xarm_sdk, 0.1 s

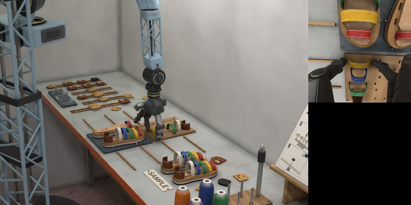R 368 -464 33, 0 1 -100, 42 91 1, 73, tips 0 -50 176, 30 123 159, 0 47 178, -30 125 157. Base. Camera -1354 -1748 1020, 75 56 -36, 60 -80 1
arm.set_servo_cartesian([368.5, -464.2, 32.6, 179.6, -0.2, 155.4])
arm.set_gripper_position(409)
arm.move_thumb(0.0, -49.9, 176.0)
arm.move_index(30.3, 122.5, 159.0)
arm.move_middle(0.0, 46.7, 177.9)
arm.move_ring(-30.3, 124.8, 156.9)
base.move(0.0, 0.0, 0.0)

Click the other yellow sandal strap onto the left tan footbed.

arm.set_servo_cartesian([368.3, -463.9, 34.8, 179.9, -0.2, 155.4])
arm.set_gripper_position(360)
arm.move_thumb(0.0, -45.0, 176.0)
arm.move_index(30.3, 125.2, 156.7)
arm.move_middle(0.0, 41.7, 177.8)
arm.move_ring(-30.3, 125.1, 157.1)
